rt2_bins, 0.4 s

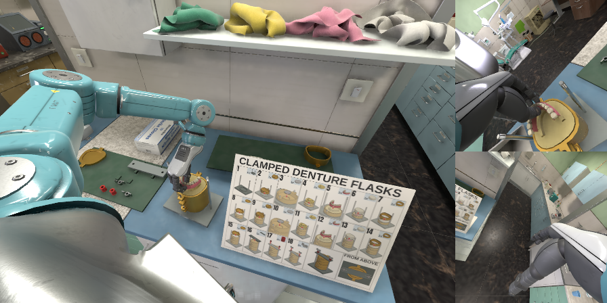R 252 -468 548, 0 0 -100, 100 1 0, 96, tips 15 -12 123, 21 106 124, 4 106 125. L 279 387 154, -1 0 -100, 97 26 -1, 7, tips 15 -34 124, 24 -55 126, 7 -56 125. Base. Head 40 44. Camera 86 53 640, 55 46 -70, 64 -77 0

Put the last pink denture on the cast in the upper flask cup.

0 128 128 128 128 128 128 0 128 128 128 128 128 128 128 128 128 130 128 125 128 128 128 255 128 128 128 128 128 128 128 128 128 128 128 128 128 128
